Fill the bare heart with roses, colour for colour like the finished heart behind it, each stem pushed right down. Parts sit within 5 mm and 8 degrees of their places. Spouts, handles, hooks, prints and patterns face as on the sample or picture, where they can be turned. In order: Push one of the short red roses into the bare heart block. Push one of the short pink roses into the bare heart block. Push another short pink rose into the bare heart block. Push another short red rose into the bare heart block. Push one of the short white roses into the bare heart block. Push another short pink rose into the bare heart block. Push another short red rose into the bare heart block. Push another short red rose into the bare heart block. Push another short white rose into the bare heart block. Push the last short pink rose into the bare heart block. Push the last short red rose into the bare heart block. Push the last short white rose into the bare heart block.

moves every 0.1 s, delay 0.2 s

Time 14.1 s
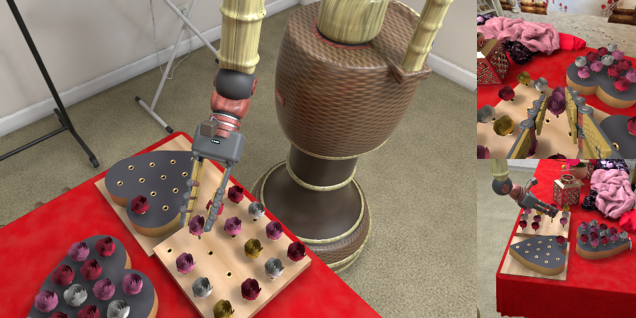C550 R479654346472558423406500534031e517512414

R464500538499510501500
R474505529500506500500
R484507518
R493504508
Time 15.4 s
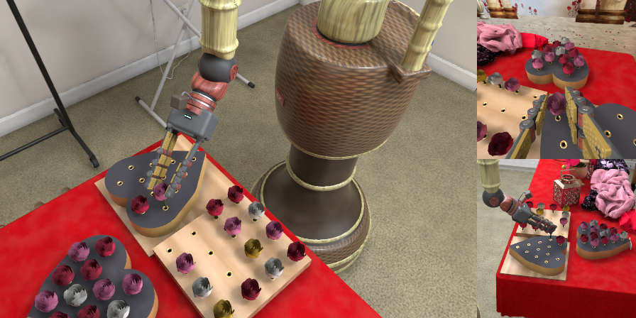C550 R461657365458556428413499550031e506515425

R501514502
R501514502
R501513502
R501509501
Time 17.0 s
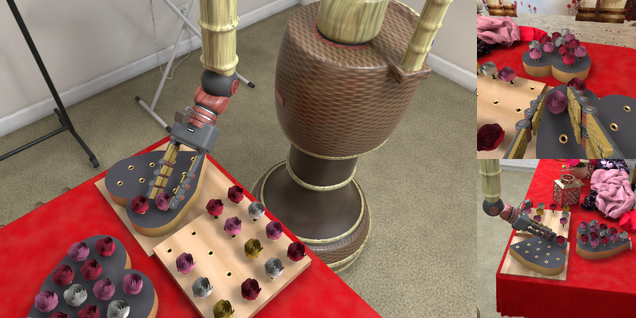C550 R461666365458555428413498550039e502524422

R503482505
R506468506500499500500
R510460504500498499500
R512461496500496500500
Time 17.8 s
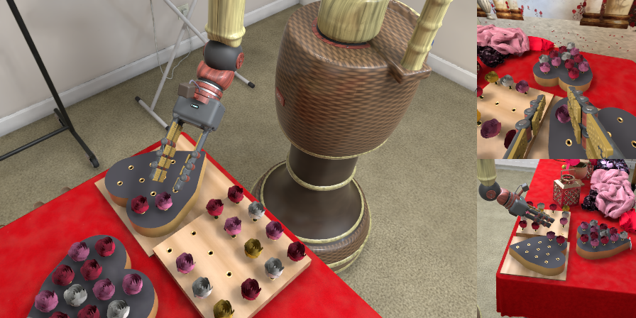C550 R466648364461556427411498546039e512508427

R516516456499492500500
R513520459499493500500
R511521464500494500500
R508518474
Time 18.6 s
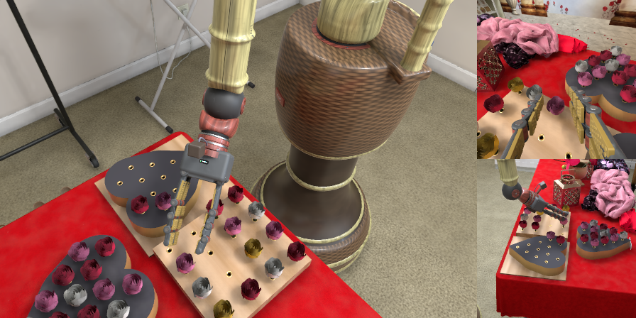C550 R476659334474556421405499531046e514519409

hold
R500503498499500500500
R499508496
R499513495498500501500
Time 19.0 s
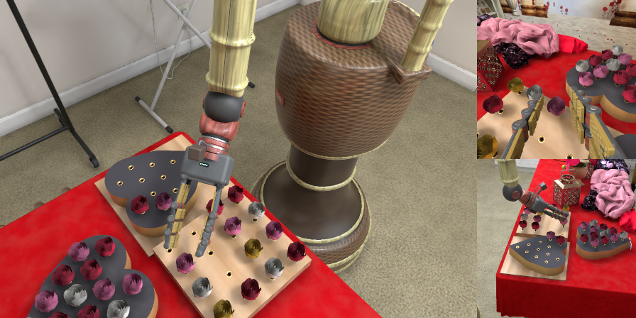C550 R475660334474556421405500531046e513520408

R499513495498500501482
R500512497498500501500
R500507499
R501504501
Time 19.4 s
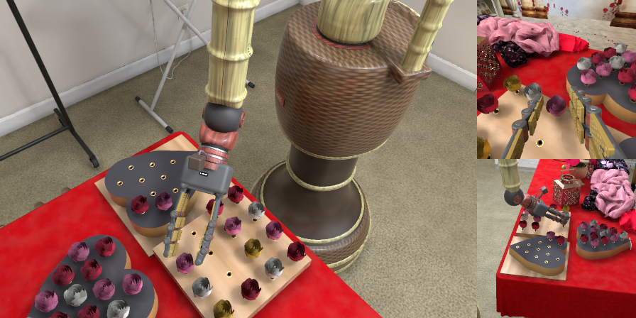C550 R475665331474554420405500531046e512526405

hold
R500499501
hold
hold
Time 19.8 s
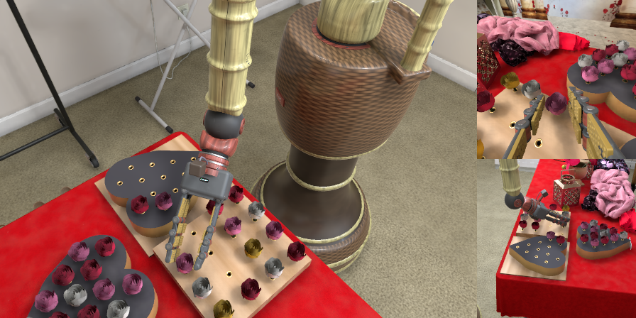C550 R475668331474553419405500531041e511529404

hold
hold
hold
R501491501500500500495
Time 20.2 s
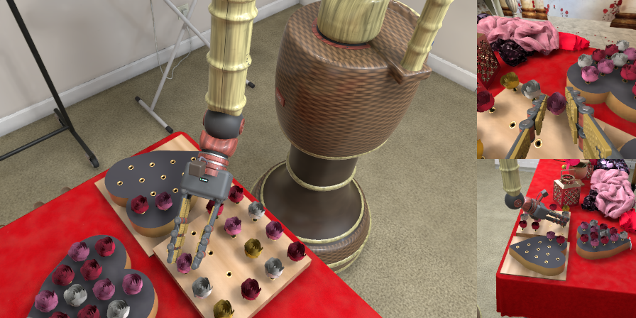C550 R475668331474553419405500531032e511530404

R501482502
R499471504
R496466509
R487465518500502500500
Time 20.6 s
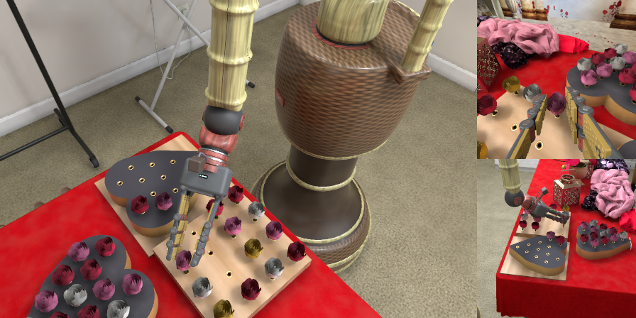C550 R475665331474553419405500531031e512527405

R478468529500505499500
R470474537500508499500
R467480540501510500500
R466485542501511500500
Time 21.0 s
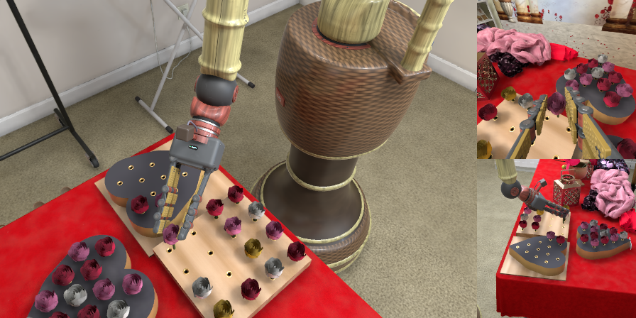C550 R468651340470553421406500535031e513515414

R465489543501512500500
R464493543501513500500
R464497543501513500500
R464501543501512500500
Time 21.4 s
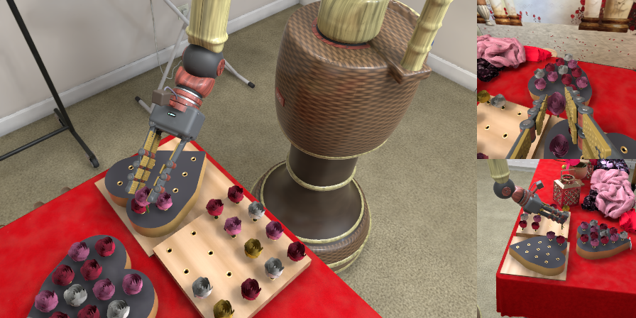C550 R453645357459554427413500549031e511509425

R465506543501511500500
R468513539501509500500
R473519533501506500500
R483520522501504500500
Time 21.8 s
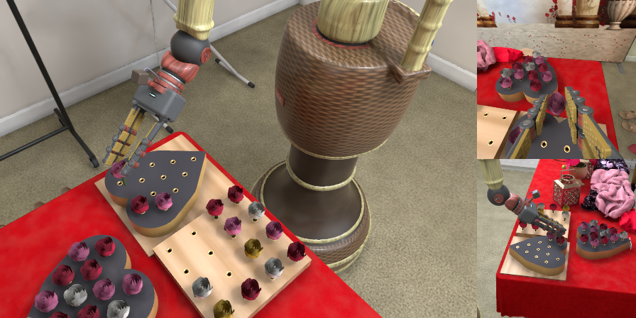C550 R438647375448555435422500563031e506509433

R492517511500502500500
R498509504
hold
hold
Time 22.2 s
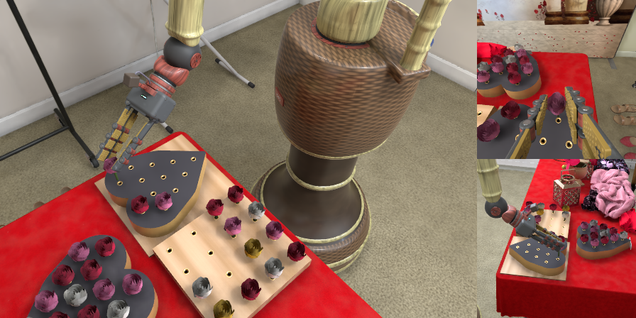C550 R432655382445556438425500566031e499516437

hold
R501501501501500499500
R500504501501500498500
R500507501
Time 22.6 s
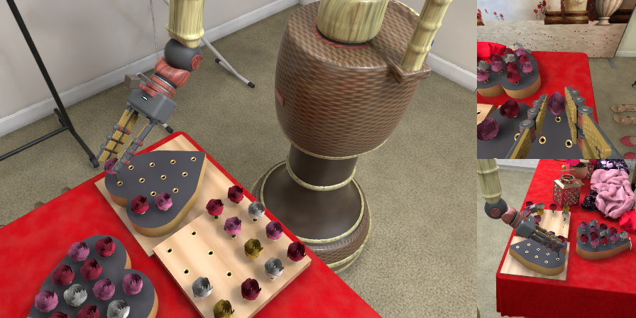C550 R432656382445556438425500566031e498516437

R500510502
R501513502
R501514501
R501514501
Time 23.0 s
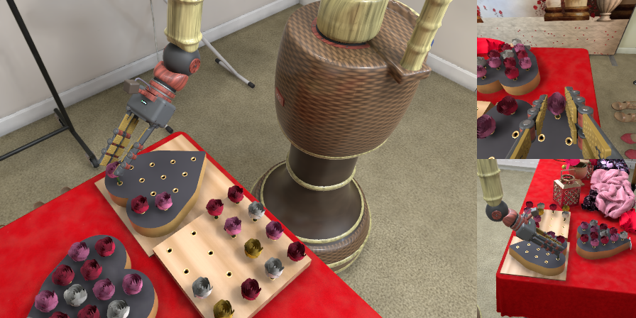C550 R431660382446557438425501566031e497519436

R501513501
R501509501
R501504501501500500510
R502503502501500500509
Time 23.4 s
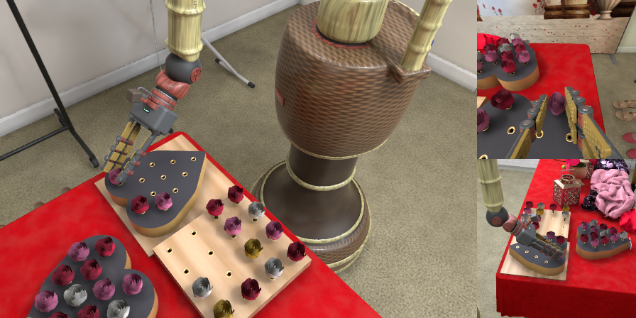C550 R432665382446557438425501566031e494524435

R502501502
R501501502501500499500
hold
hold
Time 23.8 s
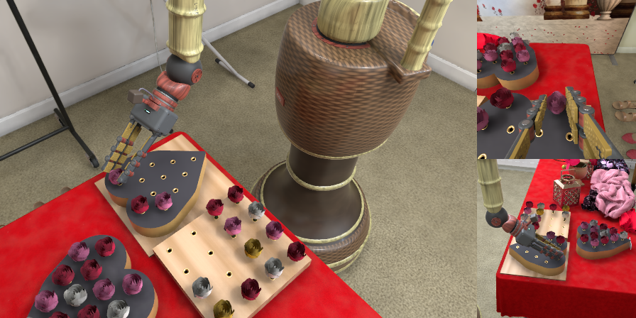C550 R432666383446557438425500566035e493525435

hold
hold
hold
hold
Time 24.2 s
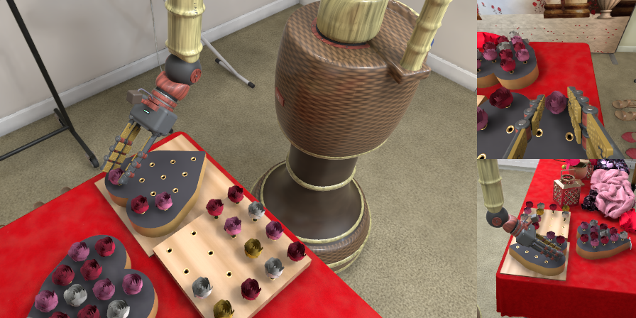C550 R432666382446558438425500566040e494524435

R502491502
R505481504
R512468506500499500500
R520461507500497500500
R531462502499495500500
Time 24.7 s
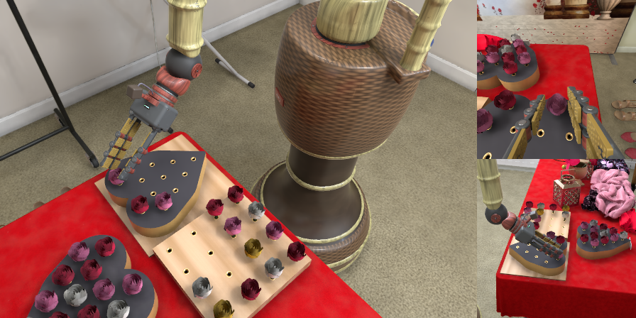C550 R432663383446558438425500566040e495521436

R542470496499492500507
R550482490500490500500
R553492486500489500500
R554502483499488500500
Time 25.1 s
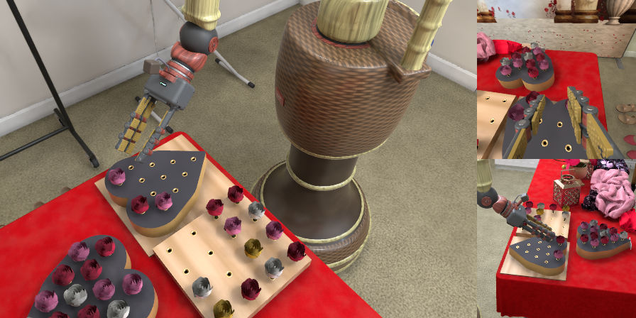C550 R447647383451557434420500559040e505508439

R553508482499488500500
R552514482499488500500
R550516481499489500500
R547519481499491500500
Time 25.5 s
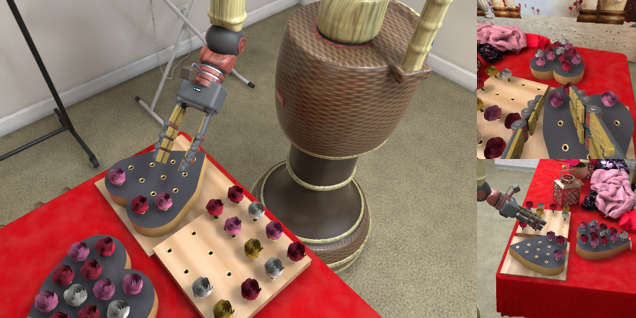C550 R466648377461557428412500548047e511506436

R541520482499494500500
R530517486
R518512491
R509506496500499500500
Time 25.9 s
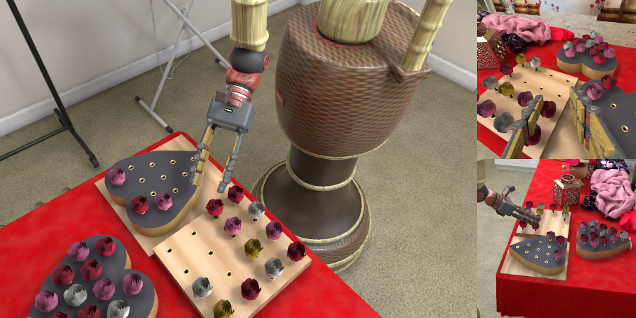C550 R487657368470557423407500537047e513513426

hold
hold
hold
R500503499498500501500
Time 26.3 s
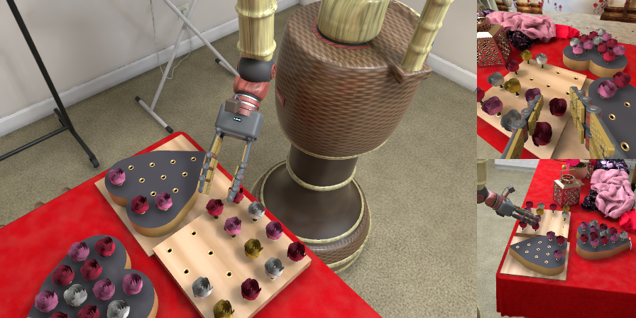C550 R490660366470556423407500536047e514517422

R499508497496500501500
R499513497495500502500
R498513498495500502481
R499511499496500501500
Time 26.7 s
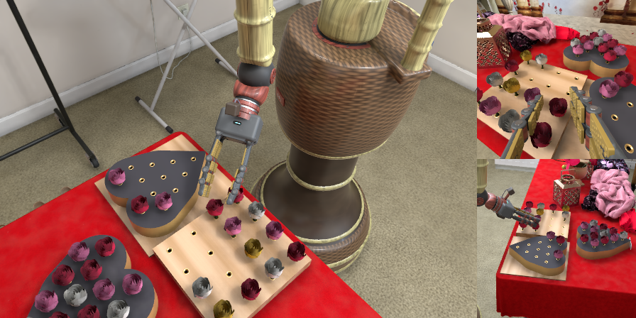C550 R490662365470554422407500536047e513520421

R500508500497500501500
R501504501
R501502501
Re489501491
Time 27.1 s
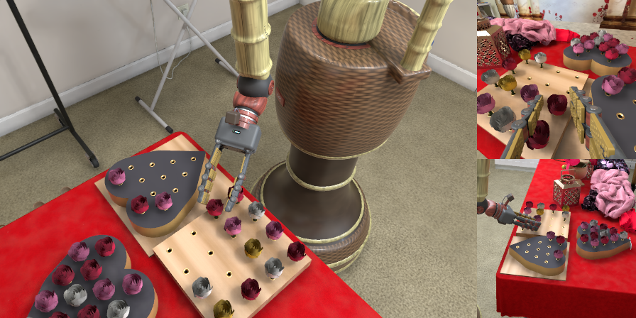C550 R489668364469549418407500536047e509529419

Re490500491
hold
hold
hold
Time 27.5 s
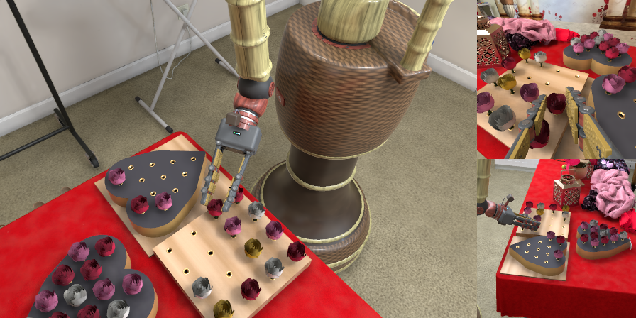C550 R489668364469549418407500536033e507530417

hold
R500491502500500500496
R500483503
R500474503
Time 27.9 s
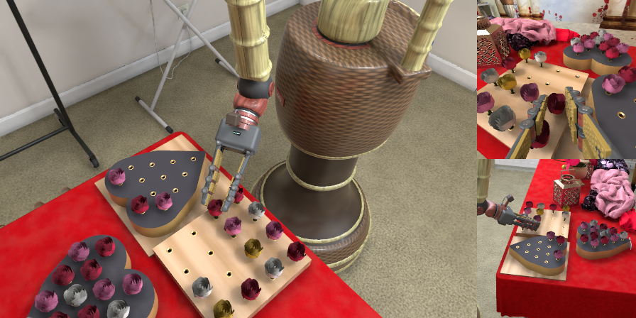C550 R489668364469549418407500536031e507530417

R498469505
R488467507501499500500
R476470510502498499500
R464477512502497499500
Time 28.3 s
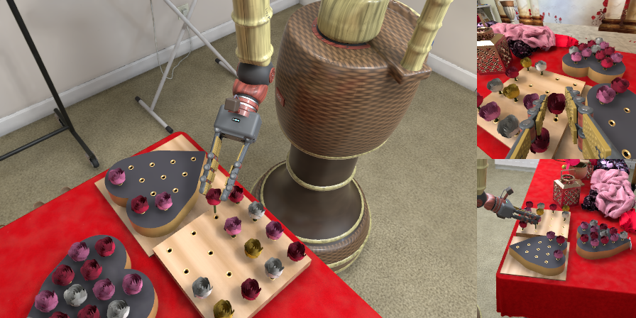C550 R488658365469549419407500536031e510521421

R456485514503497499500
R452493514503497499500
R452499514504497499500
R456505513503498499500
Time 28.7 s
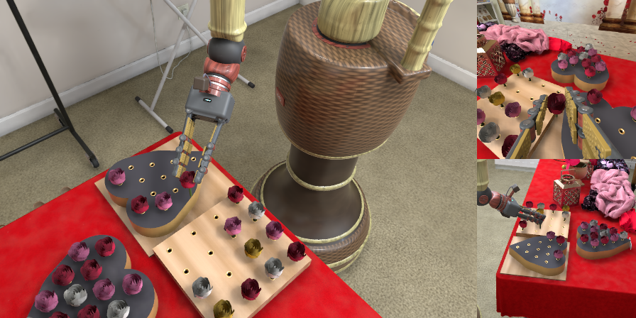C550 R472650370473553419405500532031e507511432

R461508512503499500500
R474510509
R485509505
R495506502
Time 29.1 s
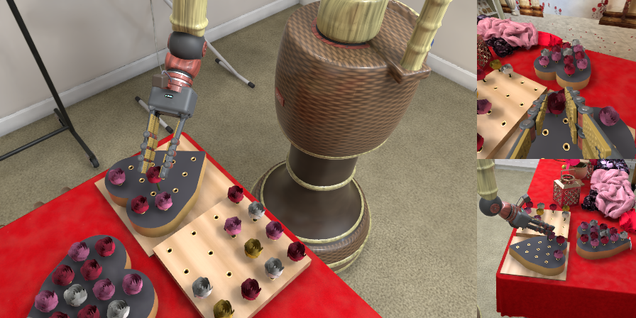C550 R456652374476556421404500529031e499512439

R499501501500500500500
hold
hold
hold
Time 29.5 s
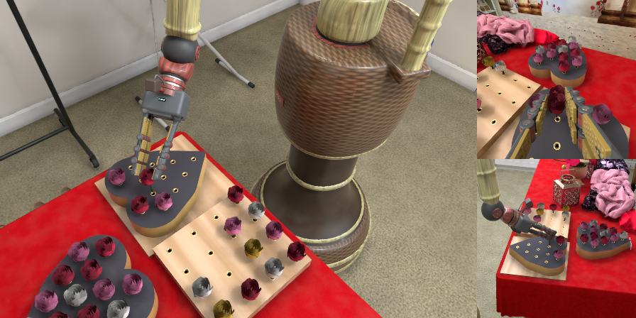C550 R452655375476557421404500529031e496515440

hold
R501499501501500501500
R501500501502500502500
R501502501502500503500
R501504501
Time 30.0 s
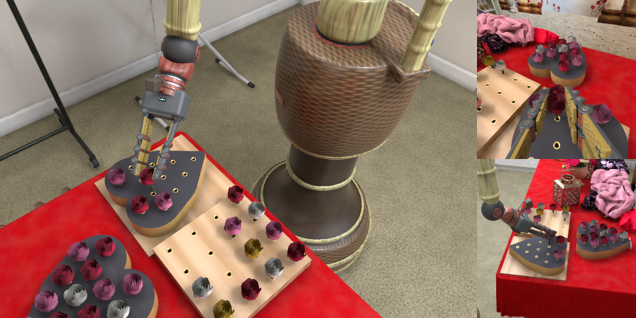C550 R452656375476557421404499529031e496515440

R500507501
R500509501
R500512501
R501514501
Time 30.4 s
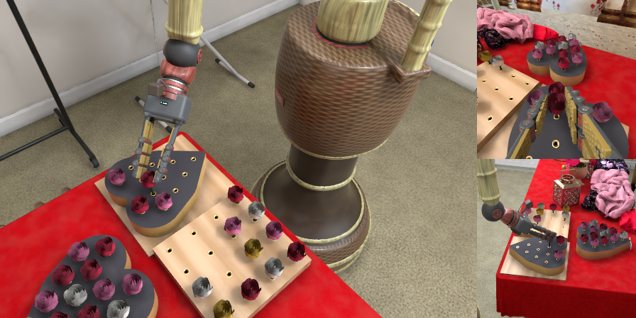C550 R452658375475558422404496528031e496517439

R501514501
R501512501
R501508501
R501504501500500500510
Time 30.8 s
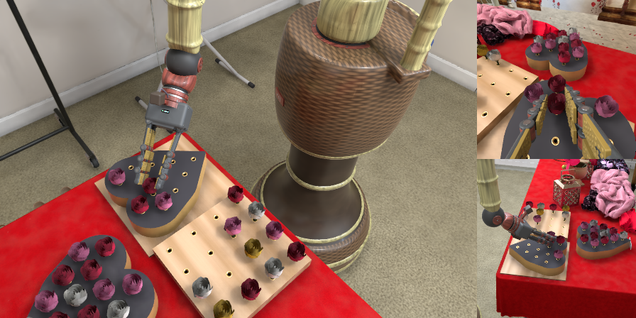C550 R452664375475558422404496528031e493522438

R501503501501501500509
R501502501
R501501501502500500500
hold
